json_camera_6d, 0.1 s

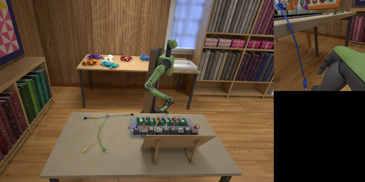R 293 294 1783, 9 99 -14, -92 3 -39, 18, tips 15 24 125, 15 70 126, 6 44 74, -10 40 66. Base. Camera 1801, 6 -88 -47
{"arm": {"position": [0.293, 0.294, 1.783], "rotation": [0.381, -0.161, -0.910, -0.920, 0.032, -0.391], "gripper": 0.018, "thumb": [0.015, 0.024, 0.125], "index": [0.015, 0.070, 0.126], "middle": [0.006, 0.044, 0.074], "ring": [-0.010, 0.040, 0.066]}, "base": [0.000, 0.000, 0.000]}

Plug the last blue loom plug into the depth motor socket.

{"arm": {"position": [0.264, 0.329, 1.814], "rotation": [0.258, -0.126, -0.958, -0.965, 0.019, -0.263], "gripper": 0.019, "thumb": [0.015, 0.023, 0.125], "index": [0.015, 0.070, 0.126], "middle": [0.006, 0.044, 0.074], "ring": [-0.010, 0.040, 0.066]}, "base": [0.000, 0.000, 0.000]}
